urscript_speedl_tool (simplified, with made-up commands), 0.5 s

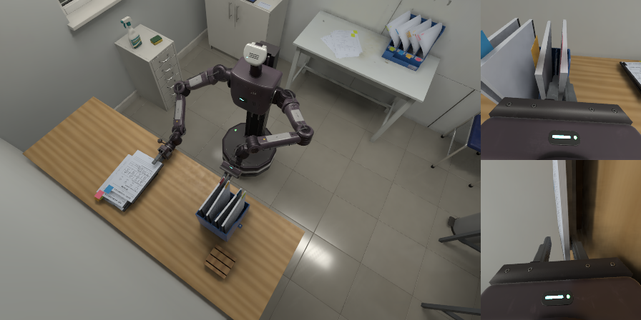R -492 1419 676, -54 8 -84, 4 100 7, 39. L -57 1224 463, -50 38 -77, -83 2 55, 9. Base. Camera 2256, 3 89 45, 100 -3 0

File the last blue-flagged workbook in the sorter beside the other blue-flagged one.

right: speedl(in_tool([0.011, -0.002, 0.010, 0.00, 0.00, 0.00]), a=5)
right: rq_move(165)
left: speedl(in_tool([-0.001, 0.000, 0.001, 0.00, 0.00, 0.00]), a=5)
left: rq_move(255)
set_base([0.000, 0.000, 0.000])
